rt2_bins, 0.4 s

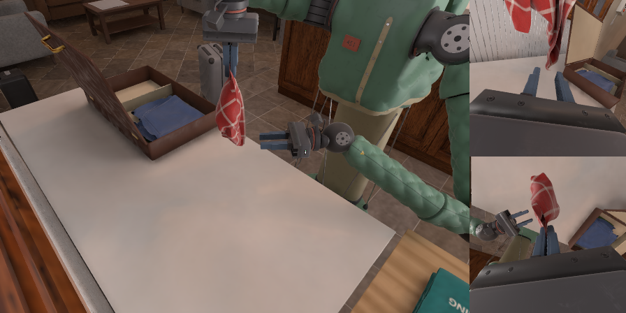R 722 -57 444, 0 0 -100, 64 -77 0, 2. L 644 1 228, 73 -68 -6, -68 -73 0, 30. Base. Camera 1146 394 736, -52 -53 -67, -72 69 1

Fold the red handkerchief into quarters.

0 128 128 128 128 128 128 255 128 128 128 128 128 128 185 128 128 128
